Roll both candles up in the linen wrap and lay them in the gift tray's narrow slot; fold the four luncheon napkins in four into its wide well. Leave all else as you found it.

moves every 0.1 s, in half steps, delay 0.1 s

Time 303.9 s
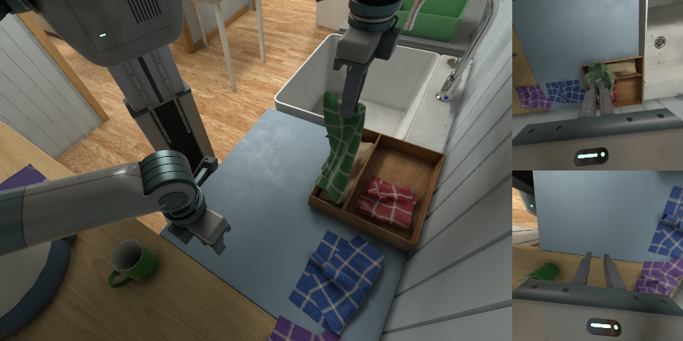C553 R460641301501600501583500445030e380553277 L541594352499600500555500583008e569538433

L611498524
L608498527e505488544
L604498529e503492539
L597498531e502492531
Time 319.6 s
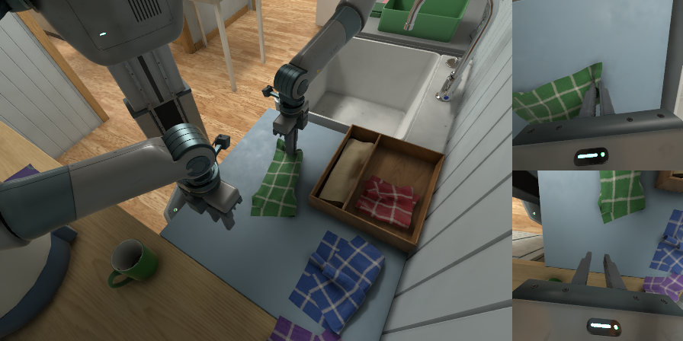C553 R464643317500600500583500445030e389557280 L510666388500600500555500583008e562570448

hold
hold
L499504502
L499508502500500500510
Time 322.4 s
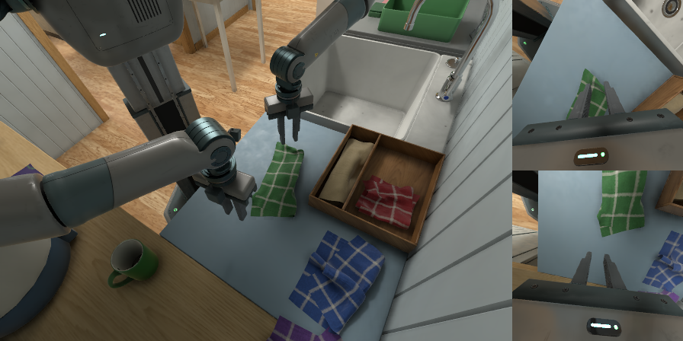C553 R472648326500600500589500455030e400561284 L508658393500600500598500517030e566562448

R531520540500492500500 L488498505500546500500
R533522544500492497500 L488498505500546500500
R535522546500492497500 L489498506500546500500
R536524547 L489498506500546500500
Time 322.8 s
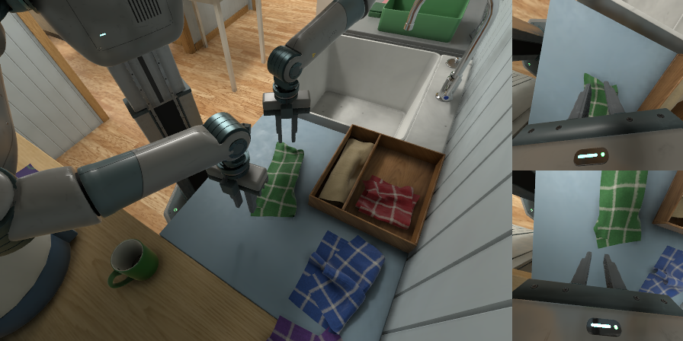C553 R478652333500600500591500459030e407564289 L507658394500600500600500490030e566561447

R538524548500492500500 L488498505500546500500
R536524547 L488500505500544500500
R527516533500494500500 L492498503500532500500
R513508519 Le502490489
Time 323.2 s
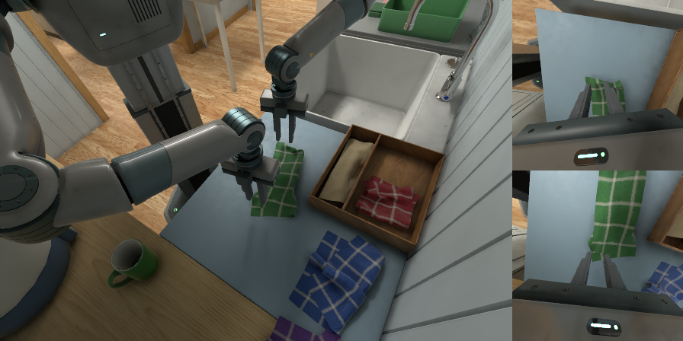C553 R484657340500600500593500463030e415568294 L505658395500600500594500465030e566560445

hold
hold
hold
hold
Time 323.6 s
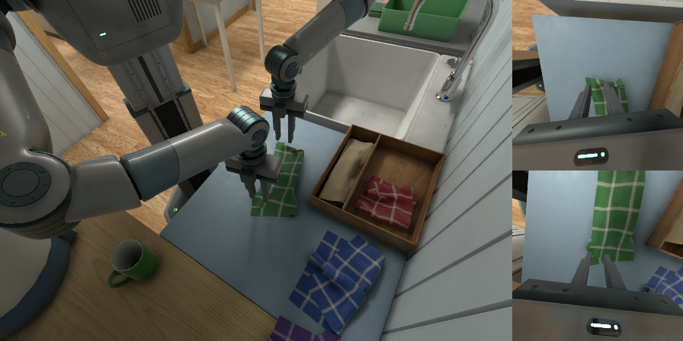C553 R485657341500600500593500463030e416568295 L505658395500600500593500463030e566559444

hold
R503512505 L491514498500498500500
R505526510500498500500 L484530494500494500500
R505536512500496500500 L480538493500492500500
R505536510 L484536494500492500500
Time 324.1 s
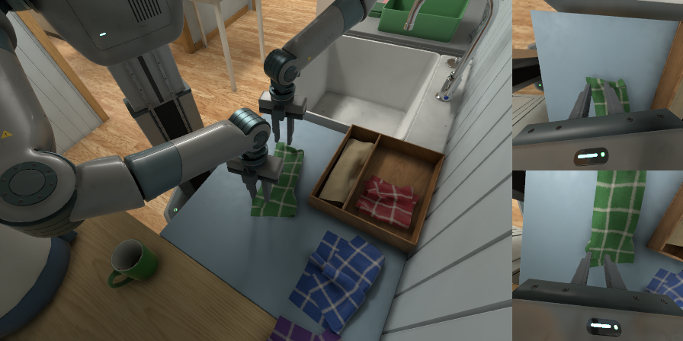C553 R486660342500600500593500464030e417570297 L504662394500600500594500466030e565562442

R502534507498496499500 L490530496498494499500
R499532504 L493526499
R499526502 L497520500
R497520500 L497514500
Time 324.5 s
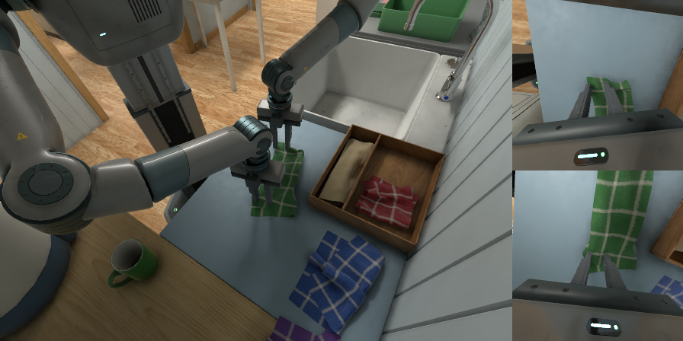C553 R486666343500600500594500466030e418573299 L503667393500600500595500468030e564566441

R497512500 L497508500
hold
hold
R497502500500500500494 L497502500500500500493
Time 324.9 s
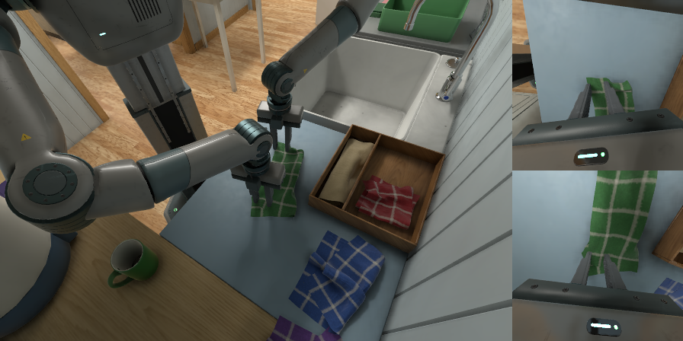C553 R486667343500600500594500466029e418574299 L503668394500600500595500468030e564566441

hold
R497502500500500500490
hold
R500500500501500498509
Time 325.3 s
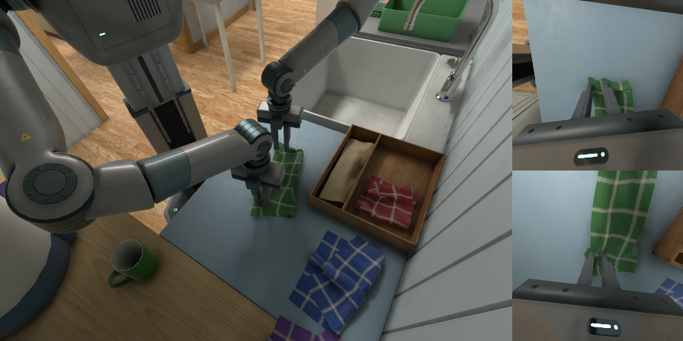C553 R486667343500600500594500466016e418574299 L502668394500600500595500468024e564566441

hold
hold
hold
R497502500500500500494 L499502502500500500496
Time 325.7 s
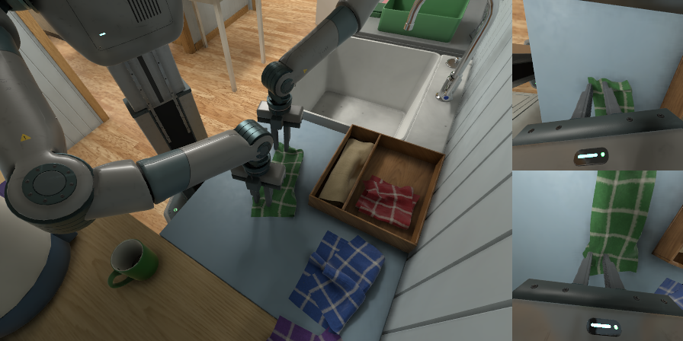C553 R486667343500600501594500466025e418574299 L502668393500600500595500468024e564566441

hold
hold
hold
R497500500498500499496 L499502502500500500496
hold
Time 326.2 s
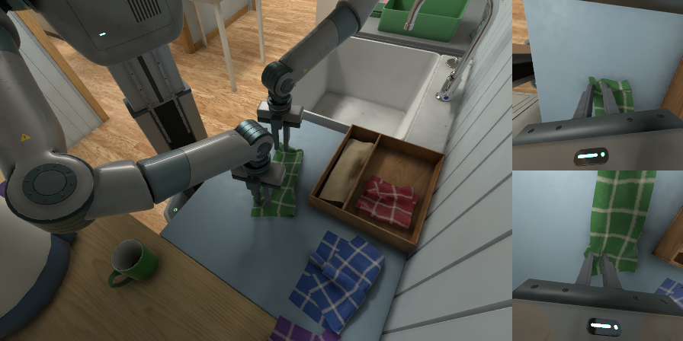C553 R486667343500600501594500466016e418574299 L502668394500600500595500468017e564566441

hold
hold
R497502500500500500496 L497502500501500498494
hold
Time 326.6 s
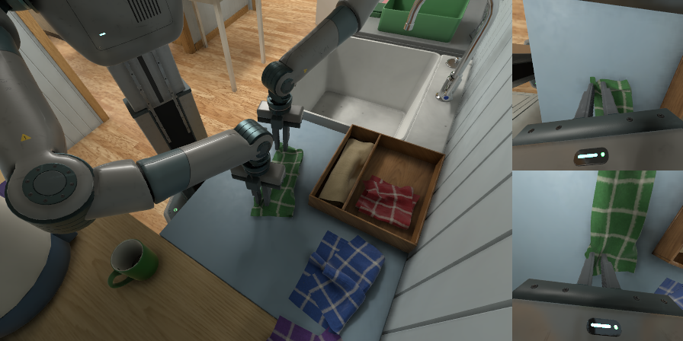C553 R486667343500600500594500466012e418574299 L502668394500600500595500468011e564566441

hold
L499502502500500500500
R497500500500500500496 L499502502500500500497
L499502502500500500506
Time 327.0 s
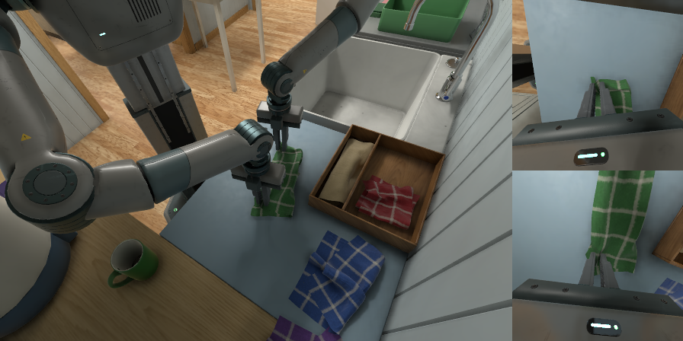C553 R486667343500600500594500466007e418574299 L502668393500600500595500468007e564567441

hold
R499500502498500499497 L497502500500500500497
hold
R497502500500500500505
